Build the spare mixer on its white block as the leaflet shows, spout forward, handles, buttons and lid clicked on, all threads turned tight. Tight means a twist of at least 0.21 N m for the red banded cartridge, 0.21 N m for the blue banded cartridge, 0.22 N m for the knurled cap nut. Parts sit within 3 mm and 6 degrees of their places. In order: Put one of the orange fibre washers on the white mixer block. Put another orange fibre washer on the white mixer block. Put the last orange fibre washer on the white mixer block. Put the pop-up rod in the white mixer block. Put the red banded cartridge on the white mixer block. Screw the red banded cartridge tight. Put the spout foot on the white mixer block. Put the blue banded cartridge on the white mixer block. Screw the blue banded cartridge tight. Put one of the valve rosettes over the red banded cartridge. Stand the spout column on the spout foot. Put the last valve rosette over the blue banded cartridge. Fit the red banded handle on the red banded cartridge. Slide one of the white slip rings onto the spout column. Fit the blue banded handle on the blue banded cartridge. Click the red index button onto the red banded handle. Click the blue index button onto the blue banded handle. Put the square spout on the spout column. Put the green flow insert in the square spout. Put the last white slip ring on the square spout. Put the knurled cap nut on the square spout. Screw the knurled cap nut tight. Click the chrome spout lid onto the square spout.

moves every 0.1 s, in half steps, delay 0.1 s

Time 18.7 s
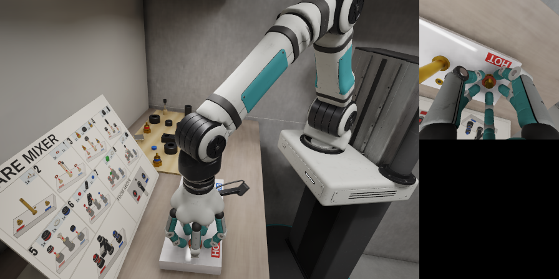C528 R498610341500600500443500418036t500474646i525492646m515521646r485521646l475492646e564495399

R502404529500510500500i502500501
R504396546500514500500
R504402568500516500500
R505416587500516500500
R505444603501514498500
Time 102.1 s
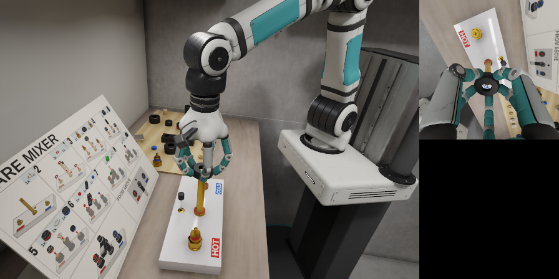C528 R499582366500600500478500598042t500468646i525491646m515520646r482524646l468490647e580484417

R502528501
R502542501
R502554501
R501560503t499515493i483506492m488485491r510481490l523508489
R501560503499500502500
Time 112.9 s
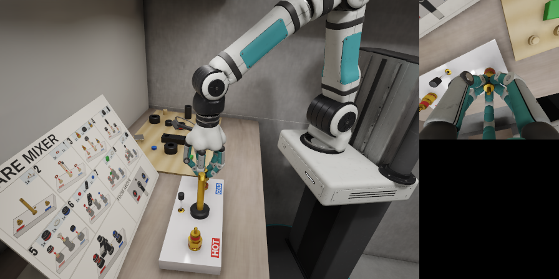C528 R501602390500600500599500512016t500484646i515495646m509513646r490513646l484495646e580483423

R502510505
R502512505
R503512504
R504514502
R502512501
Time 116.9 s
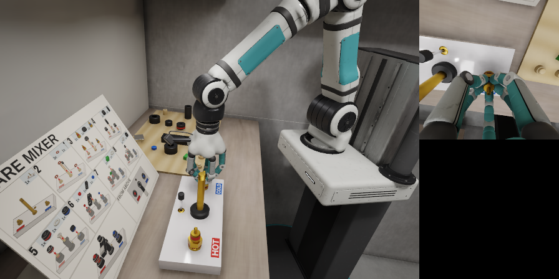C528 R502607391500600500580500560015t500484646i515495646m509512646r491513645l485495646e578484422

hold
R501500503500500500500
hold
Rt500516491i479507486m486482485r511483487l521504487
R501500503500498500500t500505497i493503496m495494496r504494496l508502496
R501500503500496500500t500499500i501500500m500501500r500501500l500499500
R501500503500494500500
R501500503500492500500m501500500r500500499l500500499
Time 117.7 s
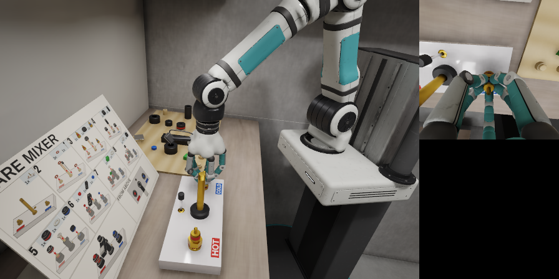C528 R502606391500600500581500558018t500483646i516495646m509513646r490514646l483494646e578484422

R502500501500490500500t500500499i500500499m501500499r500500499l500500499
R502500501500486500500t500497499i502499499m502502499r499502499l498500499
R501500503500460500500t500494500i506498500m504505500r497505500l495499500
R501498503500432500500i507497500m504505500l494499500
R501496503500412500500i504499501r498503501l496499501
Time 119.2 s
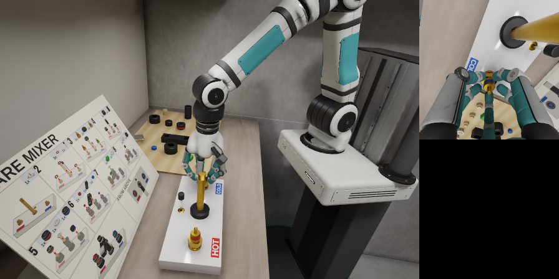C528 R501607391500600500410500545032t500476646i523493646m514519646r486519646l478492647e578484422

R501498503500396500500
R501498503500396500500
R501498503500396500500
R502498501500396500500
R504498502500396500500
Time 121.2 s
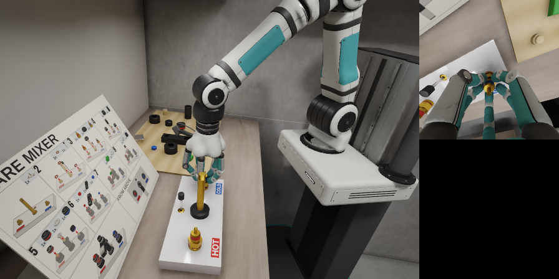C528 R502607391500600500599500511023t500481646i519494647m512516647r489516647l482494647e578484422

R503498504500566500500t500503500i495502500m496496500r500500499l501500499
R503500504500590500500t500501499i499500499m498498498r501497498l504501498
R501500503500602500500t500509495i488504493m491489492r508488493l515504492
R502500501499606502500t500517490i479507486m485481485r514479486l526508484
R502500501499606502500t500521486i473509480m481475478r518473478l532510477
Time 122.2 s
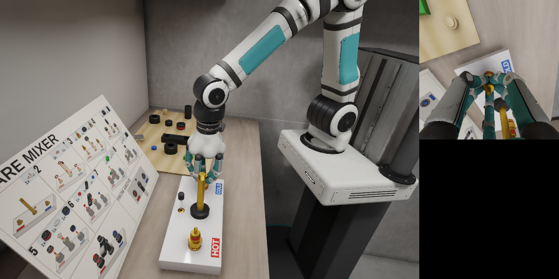C528 R502607391499600499509499400017t500485646i515495646m511513647r490515647l484495648e578484422

R501498503501608498500
R501500503501608498500
R501500503501606498500
R501498503501606498500
R501500503500608500500
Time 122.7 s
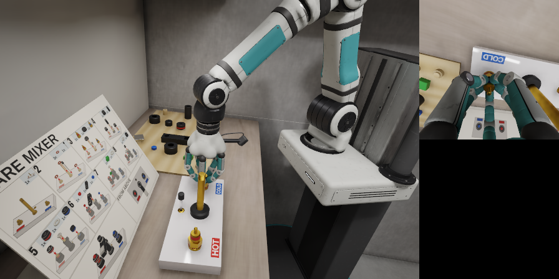C528 R502607390499600500421499439017t500485646i515495646m511513647r490515647l484495648e578484422

R500500504500608500500
R500498504499606497500
R500498504499606497500
R501500503498608499500
R501500503498608499500
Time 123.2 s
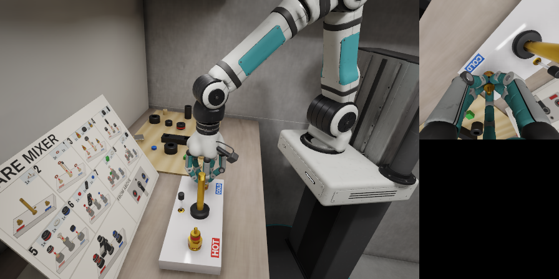C528 R502607390500600501406500533017t500484646i515495646m511513647r491515647l484495648e578484422

R501500503498608499500
R501500503500606500500
R503500504499606502500
R503500504497608501500
R502500505497608501500
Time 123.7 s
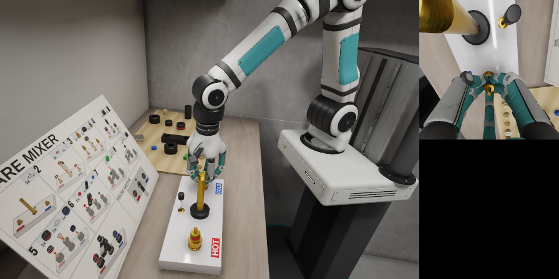C528 R502607390500600501477499597017t500484646i515494646m511513647r491515647l484495648e578484421

R501500503499606502500
R503500504499606502500
R503500504499598502500
R501500503499582502500
R501500503499548502500
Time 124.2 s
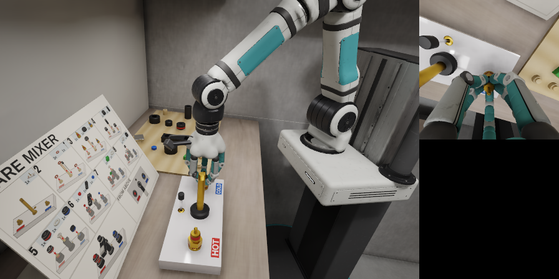C528 R502607391500600500568499573017t500484646i515494646m511513647r491515647l484495648e577484422

R501498503499518502500
hold
Rt500518489i476509483m482478481r516477482l528509480
Rt500515491i480507487m485482485r513480486l524508484
R503498504501498503500t500510494i486505491m489487489r509486490l517506489
R503498504501496503500t500500498i498501497m497498496r502496496l504501495
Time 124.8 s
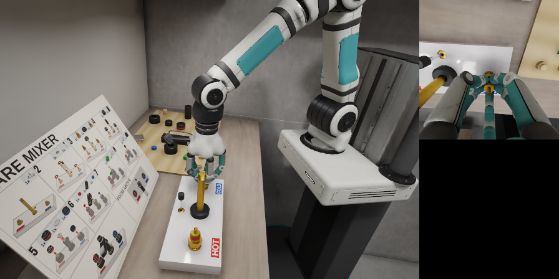C528 R502607391501600500582499557017t500484646i515495646m511513647r490515647l484495648e577484422

R501498503499494502500t500493500i507498500m502506499r496504499l495499498
R501498503499492502500t500493501i508498501m503507500r496505500l494498499
R502496501500490500500t500493501i508498501m504507501r496506501l493498500
R502498501500484500500t500497501i504499501m502503501r498503501l496499501
R502498501500460500500i501500500l499500501
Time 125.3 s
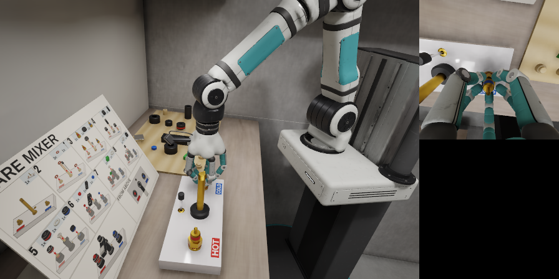C528 R502607391500600500579500562030t500477647i522493646m513518646r487519646l478493646e578484422

R503498504500432500500t500501500
R501498503500412500500r500499500
R501498503500402500500
R502498501500396500500
R504498502500396500500
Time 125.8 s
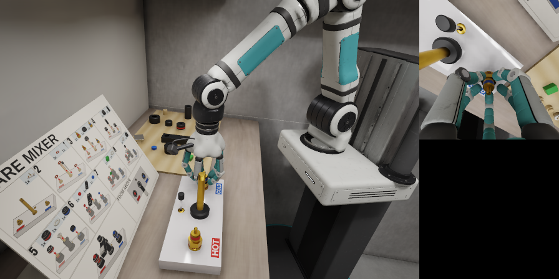C528 R501607391500600500526500597032t500476647i523492647m514520647r486519647l477493647e578484422

R503498504500396500500
R501498503500396500500
R501500503500396500500
R501500503500394500500
R501498503498394499500
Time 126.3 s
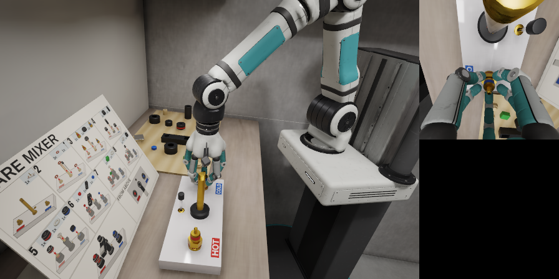C528 R502607391500600501434499575032t500476647i523492647m514519647r486519647l477493647e578484422

R501498503498396499500
R501498503500396500500
R502498501500396500500
R502498501500396500500
R501498503500396500500
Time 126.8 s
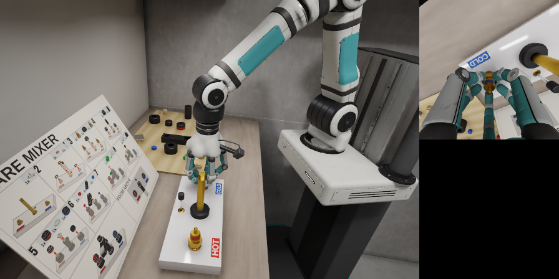C528 R502607391500600500401500487032t500476647i523492647m514519647r486519647l477493647e578484422

R501498503500396500500
R501498503500394500500
R504498502500394500500
R504498502500396500500
R501498503500396500500
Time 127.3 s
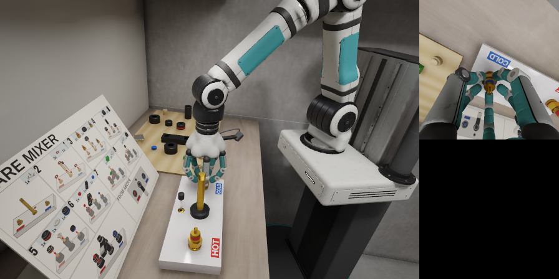C528 R502607391500600500456500410032t500476647i523492646m514519647r486519647l477493647e578484422

R501498503500396500500
R501498503500396500500
R502498501500396500500
R502498501500394500500
R501498503500394500500
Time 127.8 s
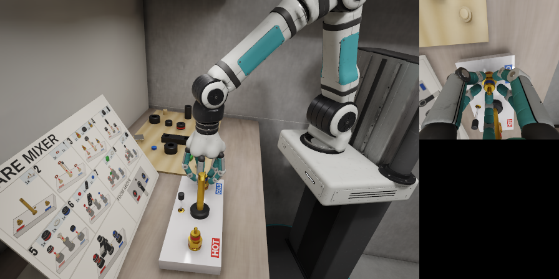C528 R501607391500600500549500413032t500476647i523492646m514519647r486519647l477493647e578484422

R503498504499396502500
R503500504499398502500t500502500i499501500m499498500r501499500l502501500
R501498503500406500500t500506500i495502500m497496500r503496500l505502500
R501498503500420500500m497496500l505502500
R502498501500448500500t500506500i495501500m497495500r503496500l506502500
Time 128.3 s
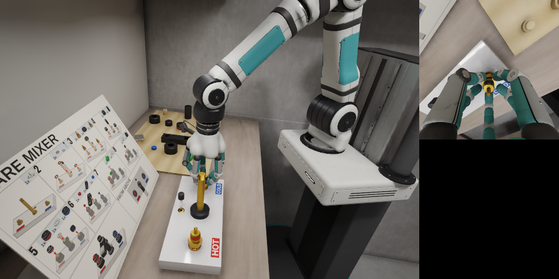C528 R502607391500600500599500490028t500479647i522493647m513518647r487518647l479493647e578484422

R502498501500482500500t500506500i495501500m497495500r503496500l506502500
R501498503500526500500t500501500i495501500m497495500r503496500l506502500
R503500504500566500500t500500499i495502500m499499499r501500500l501500499
R503500504500590500500t500507497i495502497m495494496r504494497l508502496
R501500503500602500500t500516492i485506490m488485489r510485489l519505488
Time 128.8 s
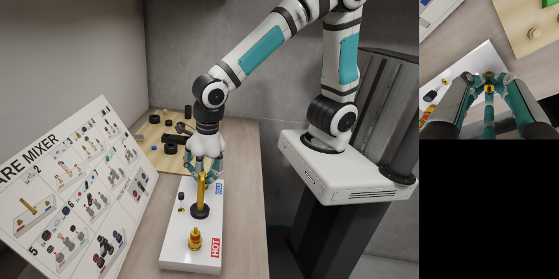C528 R502607391500600500599500490020t500482648i516494648m511514648r490515648l483495648e578484422

R501500503500606500500t500522487i475509481m482478481r516477481l529508480
R502500501499608502500t500523485i472510479m481475478r517474478l532508476
R502498501499608502500t500522486r516474479l532507477
R502498501500608500500
R501498503498606499500l533507476
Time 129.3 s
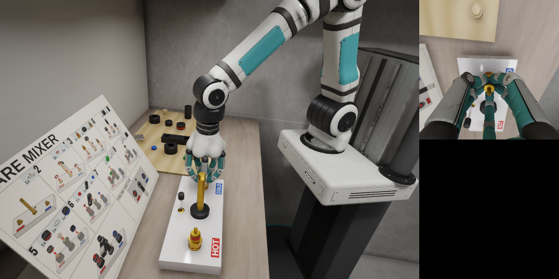C528 R502607391500600500547501412016t500485647i515494647m510513647r491514647l483496648e578484422

R501498503499606502500
R501498503500608500500
R499498502500608500500
R499498502499606502500m480476479l533506477
R501498503499606502500
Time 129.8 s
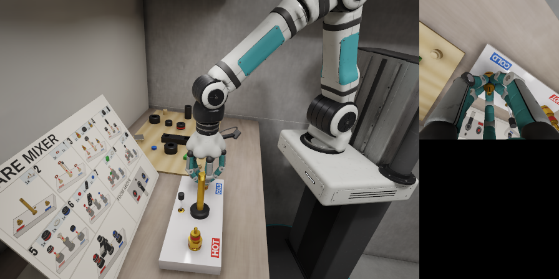C528 R502607391500600500451501413016t500485647i515494647m510513647r491514647l483496648e577484421

R501498503499608502500
R499498502500608500500
R500498504500606500500
R500498504500606500500
R500498504499608502500
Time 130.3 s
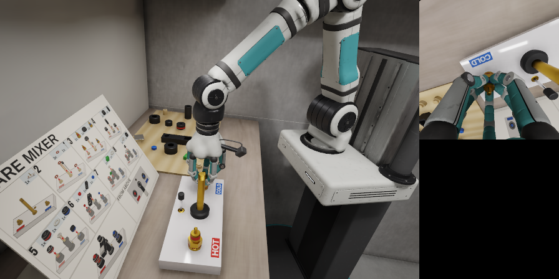C528 R502607390500600500400500494016t500485647i516494647m510513647r491514647l484496648e578484422

R500498504499608502500i472511478r515474479l533506476
R500498504500606500500
R500500504500606500500
R502500505502608501500
R503498504502608501500
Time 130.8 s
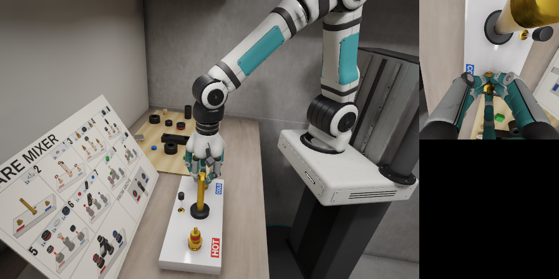C528 R501607390500600500441500581016t500485647i516495647m509513647r490513647l484495648e578484422

R503500504500606500500
R503500504500606500500
R503500504500608500500
R503500504500606500500
R503500504500596500500
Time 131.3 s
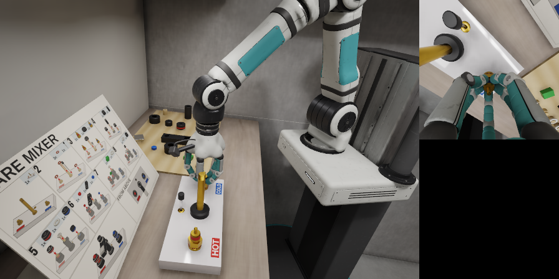C528 R501607390500600500537500593016t500485647i516495647m509514647r489513647l484494648e578484421

R503500504500582500500i472509478l532508476
R503498504500550500500
Rm482475478r517476479l532509476
hold
hold
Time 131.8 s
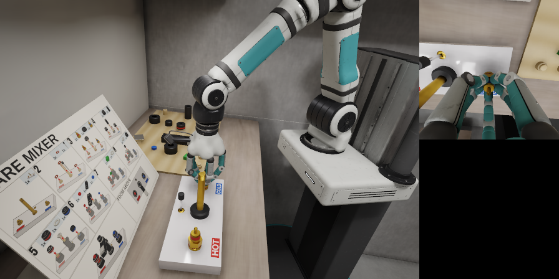C528 R501607391500600501582500557016t500485647i515495647m509514647r489513647l484494648e577484422

Rt500511494i484504491m491486491r509487491l518505490
R503498504500494500500t500499500i499500500m500499500r500499500l501500500
R503498504500492500500i501500500m500501500r500501500l499500500
R502498501500492500500i501500500m500501500r500501500l499500500
R502500501500490500500t500500499i501500499m501501499r500501499l499500499
R501500503500484500500i501500499m501501499
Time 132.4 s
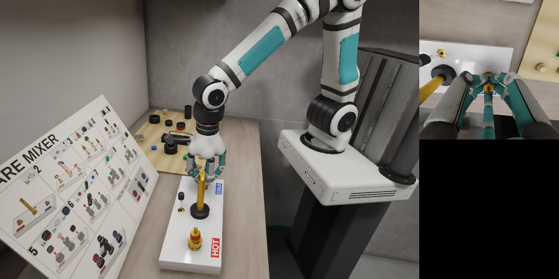C528 R502607391500600501580500560020t500482648i517495647m510515648r488514647l482494648e578484422

R501498503500458500500t500495499i505498499m503504499r498504499l495499499
R501496503498430499500t500491499i508497500m505506500r495508500l492498499
R502498501498412499500t500490499i510497500m506507500r495509500l491498499
R502498501500402500500t500494500i506498501r497506500l494498500
R502498501500398500500r499502500
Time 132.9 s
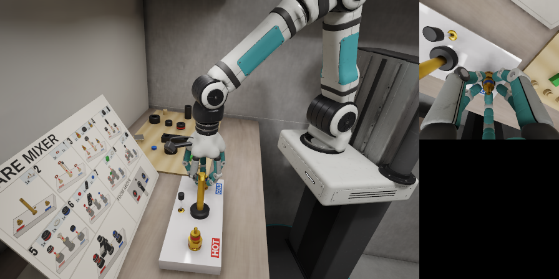C528 R501607391500600500543500590035t500474646i524493646m514520646r484520646l476492646e577484421

R503498504500396500500
R503498504500396500500
R501498503500398500500
R501498503498398499500
R501498503498398499500
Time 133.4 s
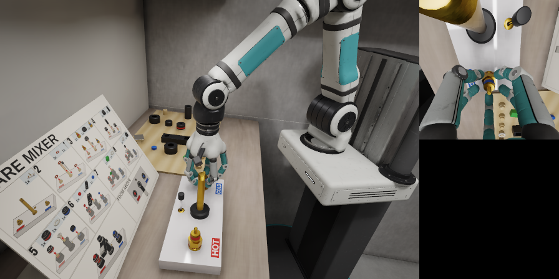C528 R502607391500600501451499587041t500471646i527492647m517523646r483523646l473491647e578484421

R501498503500398500500
R502498501500398500500
R502498501500396500500
R501498503500396500500
R501498503500398500500
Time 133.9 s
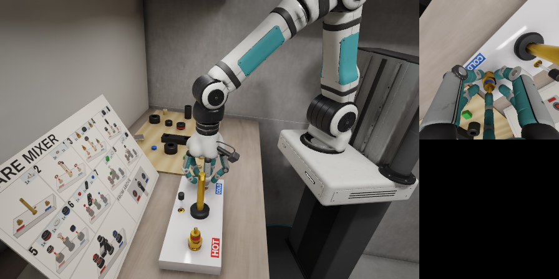C528 R502607391500600500400500509041t500471646i527492647m517523646r483523646l473491647e578484422

R501498503500398500500
R501498503500398500500
R504498502500398500500
R504500502500396500500
R501500503500396500500
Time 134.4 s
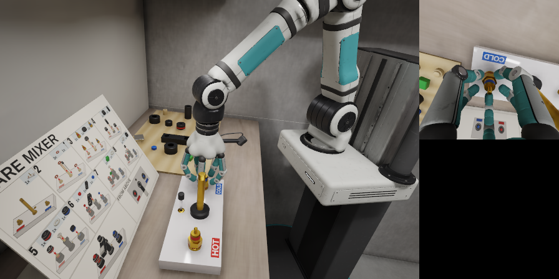C528 R502607391500600500435500424041t500471646i527492647m517523646r483523646l473491647e578484422

R501502503500398500500
R501504503500398500500
R502506501500398500500
R502506501500398500500
R501506503500396500500
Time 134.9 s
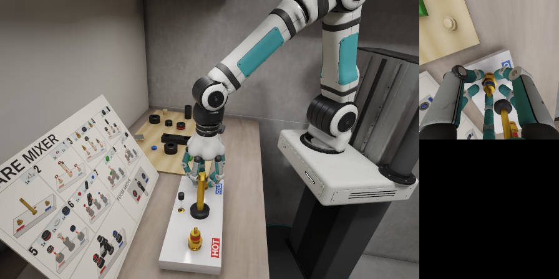C528 R502608391500600500526500403041t500471646i527492647m517523646r483523646l473491647e577484421

R501506503500396500500
R501506503500398500500t500501500i498500500m499499500r501500500l501501500
R504504502500406500500t500505500i495501500m497496500r503497500l505502500
R503504504500416500500i495502500
R501502503499444502500t500505500i495502500m497496500r502496500l505502500
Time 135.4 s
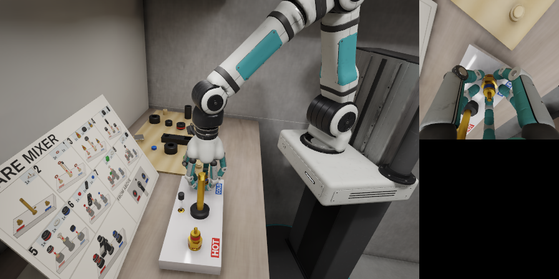C528 R502610391500600500593500464038t500473646i525492647m516522647r484522646l474492647e576485421

R501500503499474502500t500505500i494502500m497496500r502496500l505502500
R502498501500492500500t500505500i494502500m497496500r503496500l505502500
R502498501500502500500t500505500i494502500m500500499r501500500l506502500
R501500503500526500500t500504498i493502496m496494497r504495497l507502497
R503500504500554500500t500515491i477507485m486480486r513482487l522507486
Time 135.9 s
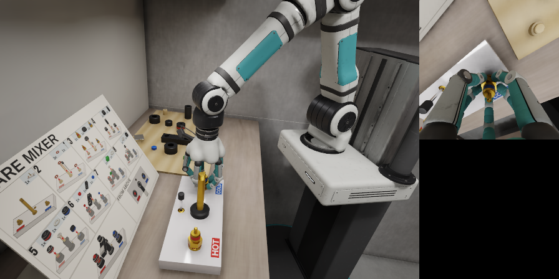C528 R501611391500600500599500490028t500480647i520494648m513519648r486518647l480494648e576485421

R504500502498574499500t500524484i465511472m478469474r521471475l534510473
R502498501500582500500t500525483i465512471m477470472r521471474l535511471
R502496501500586500500t500526481i463513467m475469469r523470471l537512468
R502496501499588502500i463514468m474470469
R502496501499588502500l537511469
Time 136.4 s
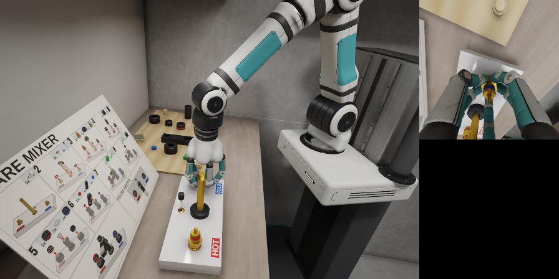C528 R501611391500600501572500431023t500482645i517494646m514515646r487516645l482494646e575485421

R502496501500586500500t500525482
R502496501500586500500
R502496501499588502500
R500496500499588502500
R499494502500588500500
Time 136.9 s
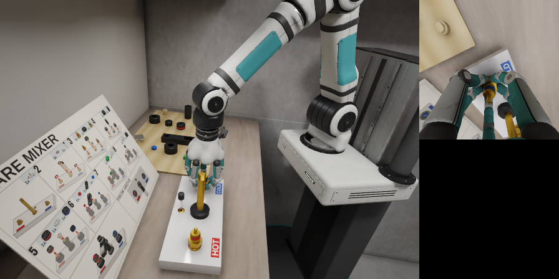C528 R502611391500600500499500400023t500483645i517494646m513515646r487516645l482494646e575485421

R499494502500586500500m473471469
R499496502499586502500
R499494502499588502500
R499494502500588500500
R499494502500582500500i464516468m470472469l537508469
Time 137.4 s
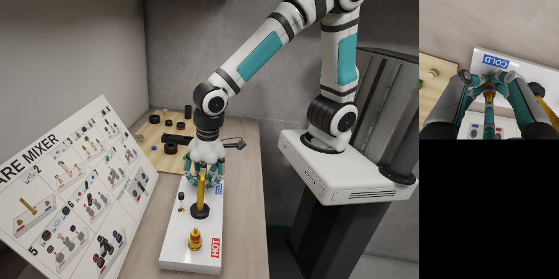C528 R502611391500600500427500432023t500483645i517493646m515515646r489517645l482496646e575485421

R499494502499572502500i464518468m468475470r519468472l537505470
R500494500499546502500i465520468m465477469r516466472l537501471
R498494499500520500500t501525483i465522468m463478469r514465472l537498471
Rt501525483i466523468m461479469r512464472l537496471
Rt501525483i466524468r512463471l538495471
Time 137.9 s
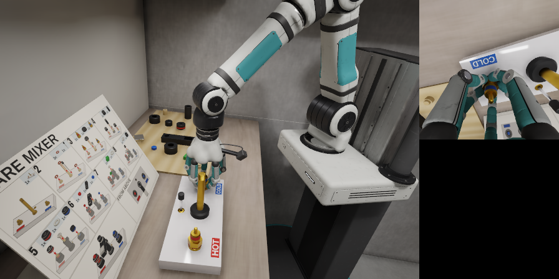C528 R502611391501600500403501475024t500483645i516489646m520511646r495520645l483500645e575485421

Rt501521487i470520474m467477472r512469477l533497476
Rt500508496i487508493m488490493r505487494l513500493
Rt500500499i499500500m500500501r501500500l500501500
Rt500500499i500501500m500501500r500501500
Rt500500499i500501499l500500499
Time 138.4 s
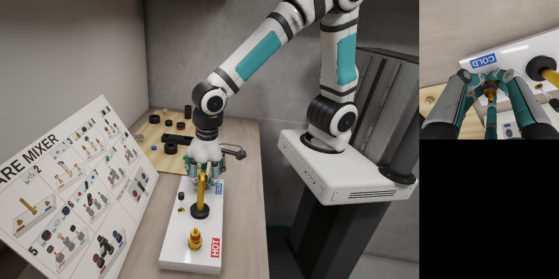C528 R502611391501600500403501476028t500480646i517487647m522511646r494520646l482500646e575485421

Rt500501499i500501499m499501499r499500499l500500499
Rt500499499i502501499m500503499r499502499l499499499
Rt500495500i508501500m501508500r494504500l494496500
Rt500493500i509502499m498510500r492503501l492493500
Rt500494501i509504500m497507501r493501502l494493501
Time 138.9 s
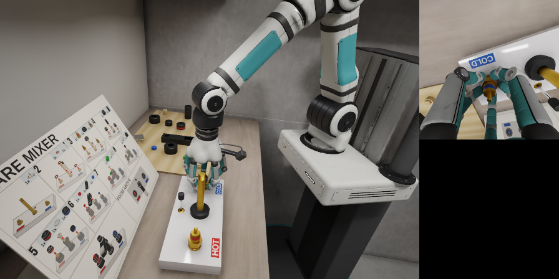C528 R502611391500600500403500476035t500475646i522488646m522516646r490523645l477498646e575485421

Rt500498501i504503500m496504501r496499501
Ri500502501r498499501
Rm498501500l500499500
Rr499499500
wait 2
R501486503
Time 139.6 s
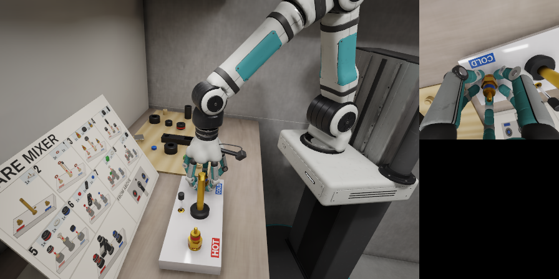C528 R502611391500600500403500476040t500472647i526491647m517523646r484522647l473492646e575485421

R501474503
R504464502
R501458503t500499500i502499500m501501500r499501500l499499500
R497452510t500495500i505498500m503504500r497504500l495498500
R493452521t500492500i508497500m504507500r495507500l492497500
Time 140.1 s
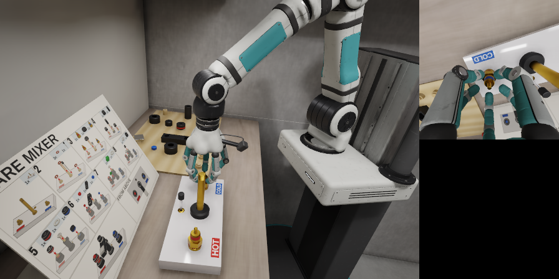C528 R501603391500600500403500476041t500471647i527491647m517523646r483523647l473491646e579483422

R479460550t500491500i509497500m505508500r494508500l491497500
R463472580
R453486602
R449496609
R450504612t500499500
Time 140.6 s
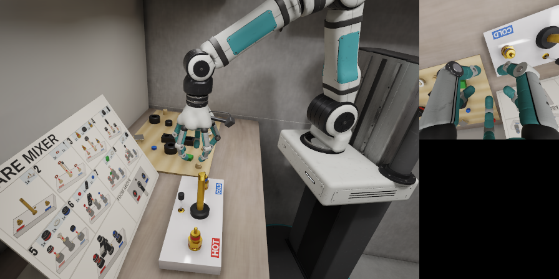C528 R492595409500600500403500476061t500462647i537488647m522531646r477531647l463488646e580483426

R449508613502502501500
R447510612
R447512612
R447512612
R447512612502502501500
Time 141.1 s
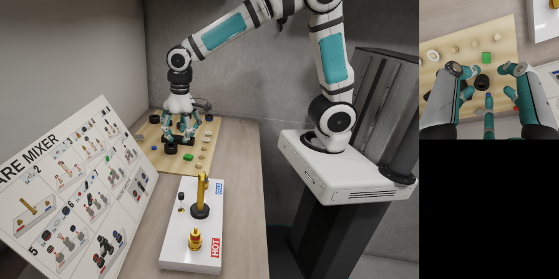C528 R478598439501600499403500477062t500461647i537488647m523532646r477531647l463488646e569486433

R448510611
R448510611
R446510610501502503500
R446510610
R448510611
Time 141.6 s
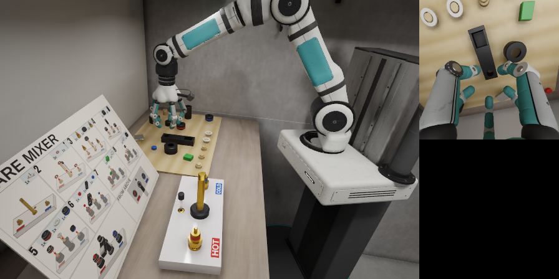C528 R463601469500600499402500479062t500461647i537488647m523532646r477531647l463488646e554495443

R448512611502502501500
R446512610
R448512606
R455512594
R463514575
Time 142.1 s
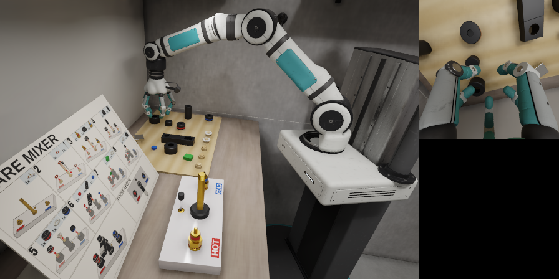C528 R448604498500600499402500480062t500461647i537488647m523532646r477531647l463488646e539511458

R474514552
R484516532
R494510515
R500506504
hold
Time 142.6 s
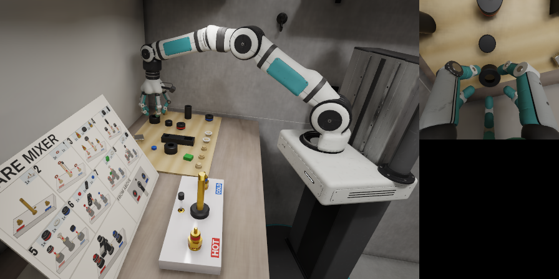C528 R443608509500600500402500480062t500461647i537488647m523532646r477531647l463488646e532524465

hold
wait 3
R502498496
R503498495
hold
hold
